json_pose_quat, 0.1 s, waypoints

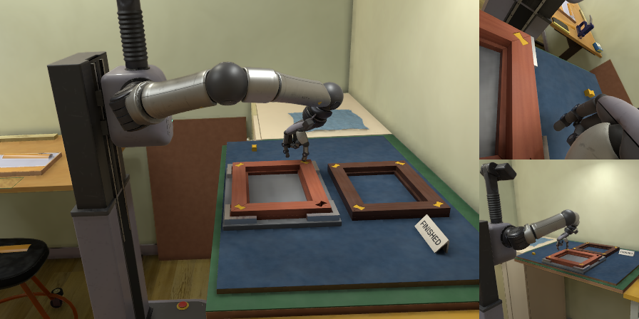R 476 -93 59, 0 -3 -100, -70 71 -2, 29, tips 12 10 104, 13 67 106, 5 37 62, -8 34 55. Base. Camera 338 -1190 493, -1 93 -37, 100 0 -4
{"arm": {"position": [0.476, -0.093, 0.059], "rotation": [0.006, 0.379, -0.925, 0.016], "gripper": 0.029, "thumb": [0.012, 0.010, 0.104], "index": [0.013, 0.067, 0.106], "middle": [0.005, 0.037, 0.062], "ring": [-0.008, 0.034, 0.055]}, "base": [0.000, 0.000, 0.000]}

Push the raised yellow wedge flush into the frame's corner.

{"arm": {"position": [0.474, -0.094, 0.037], "rotation": [0.016, 0.381, -0.924, 0.004], "gripper": 0.015, "thumb": [0.013, 0.014, 0.104]}}
